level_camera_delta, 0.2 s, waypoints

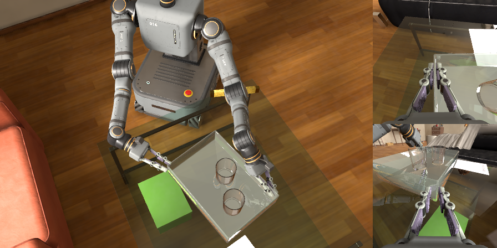R -125 1297 608, 85 26 -46, -47 0 -88, 18. L 280 1286 492, 48 65 -59, -79 2 -62, 5. Camera 1387, -3 85 52, 100 3 0

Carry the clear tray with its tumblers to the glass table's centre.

R508501500499500499495 L493500501499501501496
